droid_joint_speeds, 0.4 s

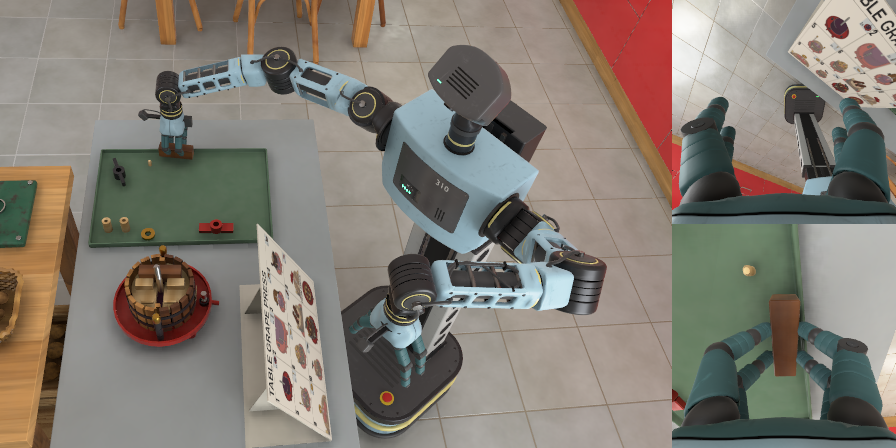R joints 46 81 -65 48 -82 72 -82, 346 -699 55, 0 0 -100, -70 -72 0, 22, tips 18 -18 130, 19 20 131, -19 20 131, -19 -18 131. L joints 141 37 -123 81 127 -98 125, 489 227 413, 0 0 -100, 0 -100 0, 112, tips 19 66 131, 19 -66 131, -19 -66 131, -19 66 131. Torso joints 736. Base. Camera 995 477 1453, -47 -39 -79, -74 67 11

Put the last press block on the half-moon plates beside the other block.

[0.43, 0.01, 0.24, 0.26, -0.41, 0.55, 0.76, 0.93, 0.000, 0.000, 0.000, 0.000, 0.000, 0.000, 0.000, 0.000, 0.000, 0.000, 0.000, 0.000, 0.00, 0.00, 0.00, -0.01, 0.00, 0.00, 0.00, 0.00, 0.000, 0.000, 0.000, 0.000, 0.000, 0.000, 0.000, 0.000, 0.000, 0.000, 0.000, 0.000, 0.000, 0.000, 0.000, 0.000]
